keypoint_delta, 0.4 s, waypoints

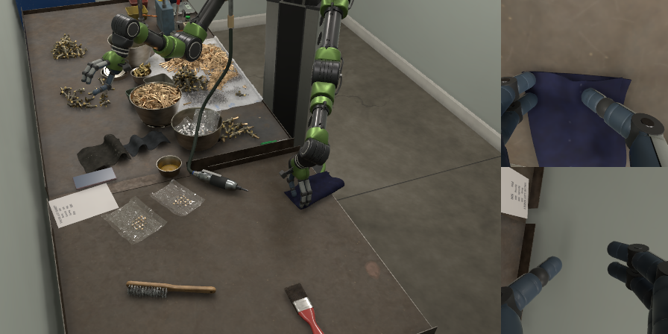R -521 930 1541, -56 39 -73, -24 -92 -31, 45, tips 0 -32 145, 12 31 146, -12 31 146. L 192 1267 1372, -5 99 -10, -49 7 87, 45, tips 0 6 144, 12 -56 146, -12 -56 147. Camera 1286, 2 64 77, 100 -2 0

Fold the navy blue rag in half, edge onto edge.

R500501498501505502499497499t500500500i500500500m500500500 L502506498495498512500502504t500503502i500501500m500500500
